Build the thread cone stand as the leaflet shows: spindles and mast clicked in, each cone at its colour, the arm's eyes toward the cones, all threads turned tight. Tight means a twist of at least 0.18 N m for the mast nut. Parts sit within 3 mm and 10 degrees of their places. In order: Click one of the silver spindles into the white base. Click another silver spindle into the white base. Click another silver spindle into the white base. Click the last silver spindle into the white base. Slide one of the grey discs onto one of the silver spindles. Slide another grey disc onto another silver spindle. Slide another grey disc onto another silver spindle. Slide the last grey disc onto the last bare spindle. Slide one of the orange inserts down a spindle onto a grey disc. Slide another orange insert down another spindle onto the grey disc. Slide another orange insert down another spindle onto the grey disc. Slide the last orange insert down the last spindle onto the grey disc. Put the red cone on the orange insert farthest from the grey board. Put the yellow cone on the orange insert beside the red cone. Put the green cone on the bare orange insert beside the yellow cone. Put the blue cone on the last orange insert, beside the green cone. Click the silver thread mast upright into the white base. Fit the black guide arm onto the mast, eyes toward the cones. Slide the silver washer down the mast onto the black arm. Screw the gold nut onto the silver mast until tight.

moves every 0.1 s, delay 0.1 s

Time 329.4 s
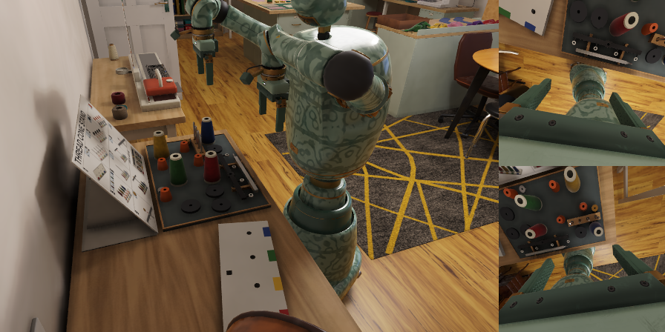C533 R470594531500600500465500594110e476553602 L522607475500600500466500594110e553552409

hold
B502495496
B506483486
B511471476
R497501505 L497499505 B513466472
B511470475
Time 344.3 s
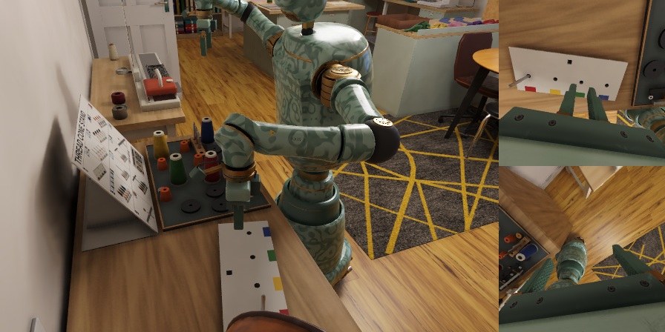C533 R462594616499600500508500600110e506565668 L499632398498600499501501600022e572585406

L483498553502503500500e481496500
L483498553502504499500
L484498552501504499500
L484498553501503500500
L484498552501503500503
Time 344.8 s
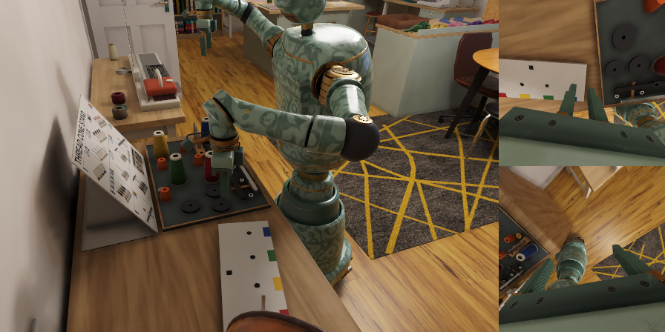C533 R462594616499600500508500600110e506566668 L491631426499600500507500600022e561584406

L484499552500504500500
L484500552500504500500
L484500552501503500500
L484500552501503500500
L484501551501503501500
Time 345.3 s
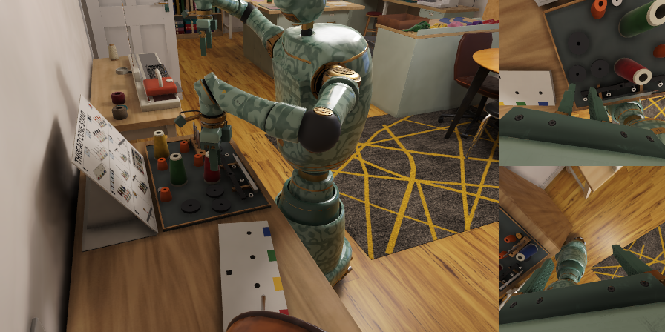C533 R462594616499600500508500600110e506565668 L483630452500600500513500599025e541582412

L484501551501503501500
L484501551501503500500
L484500552501503500500
L484500551500503501500
L484500551500503501500e465501537
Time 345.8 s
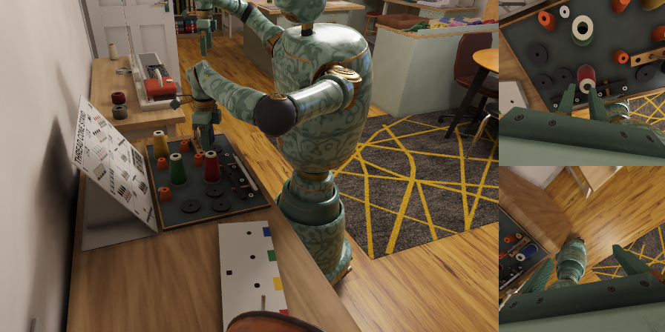C533 R462594616499600500508500600110e506565668 L474631483500600500519499598025e519579426

L484501551501503500500
L484502551501503500500
L484502551501503501500
L484502548501502501500
L486504543501502501500
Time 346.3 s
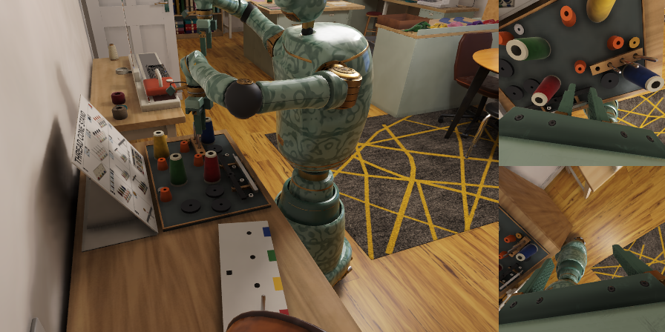C533 R462594616499600500508500600110e506565668 L466632511500600500524500597025e502579448

L489507536
L492510525
L495509514
L497505505
hold
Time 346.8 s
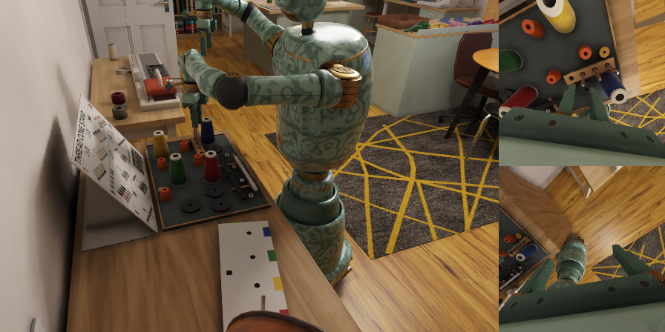C533 R462594616499600500508500600110e506565668 L461636528500600501526499597025e495581464

L500499499500500500500
hold
L501500500
L501500500
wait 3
L501509500
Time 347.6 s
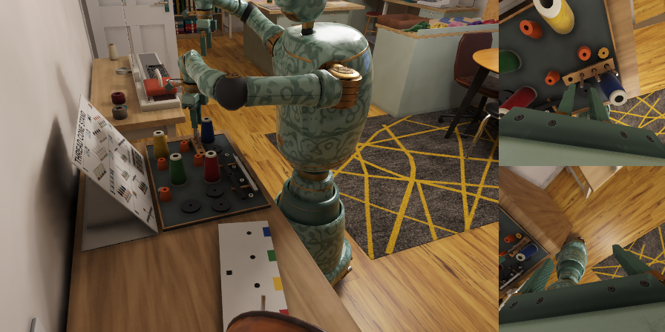C533 R462594616499600500508500600110e506565668 L460636528500600501526499597025e495581464

L502518500e500516498
L502522500500501501500
L501522499
L501519500
L501514500
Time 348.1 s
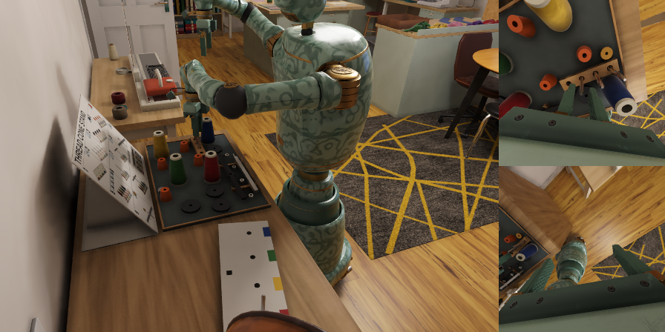C533 R462594616499600500508500600110e506565668 L461645528499600501527499596025e495588464

L501507500
hold
hold
L500500500500500500475
hold
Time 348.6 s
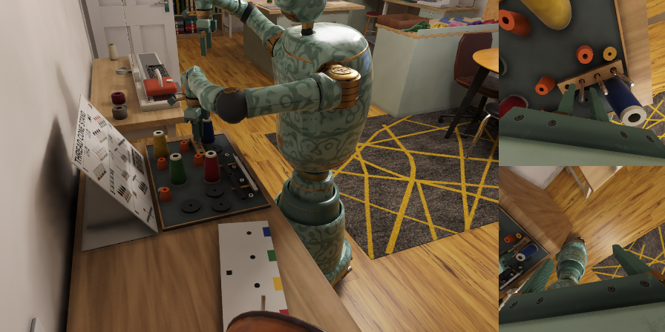C533 R462594616499600500508500600110e506565668 L461649528499600501527499596025e496591464

hold
hold
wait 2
L501488500
L501475497
L505467487500499500500
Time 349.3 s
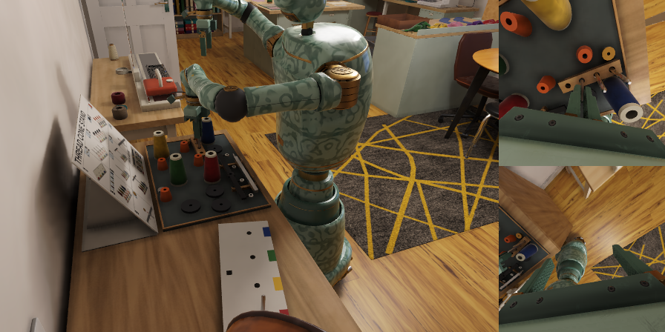C533 R462594616499600500508500600110e506565668 L461647528499600501527499596007e495589464

L509466476
L512468465500499499500
L515472459500498499500
L516474457500497499500e521486462
L516475456499497499500
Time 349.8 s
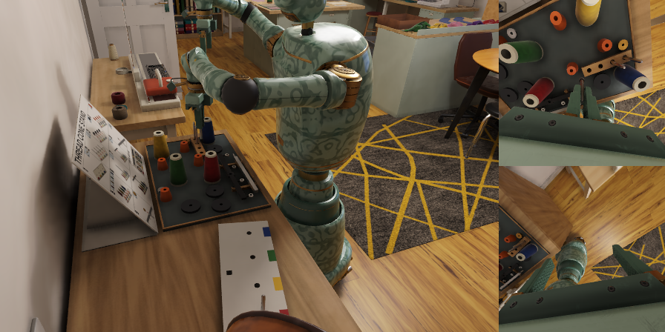C533 R462594616499600500508500600110e506565668 L466629512499600501524499597007e501577450

L516476456499497499500
L516477455
L516483453500498500500
L517490451500496500500
L518496450499496499500
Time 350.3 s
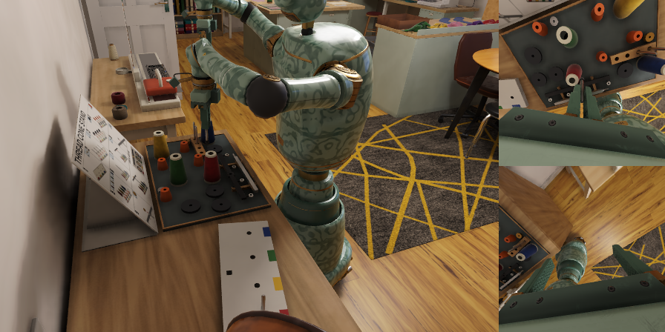C533 R462594616499600500508500600110e506565669 L475618487498600502519499598007e516571430

L518501450499497499500
L517505451500497499500e537513474
L517508450500496499500
L518510451499496500500
L518511451499497500500
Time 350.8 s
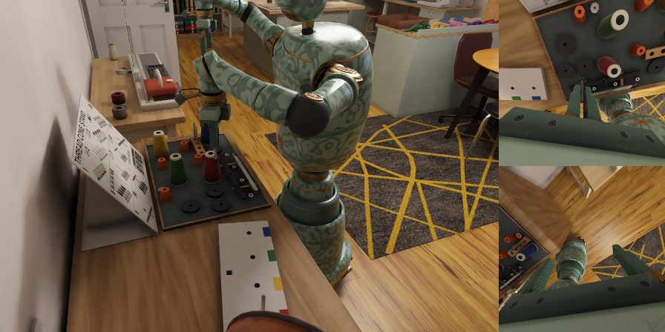C533 R462594616499600500508500600110e506565669 L482620462499600502513499599007e537575414

L517510451499497499500
L517509451500496499500
L517509451499496500500
L518510452499497500500
L518510451499497500500
